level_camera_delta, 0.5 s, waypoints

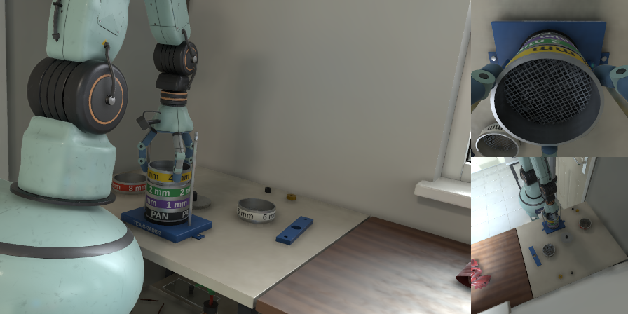R -125 282 1003, 0 100 0, -42 0 91, 92, tips 0 -56 147, 46 27 147, -46 26 147. Base. Camera 1168, 2 23 97, 100 -10 0

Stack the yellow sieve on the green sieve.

R500508501500500500498t500499500i501501500m499500500 B500500500
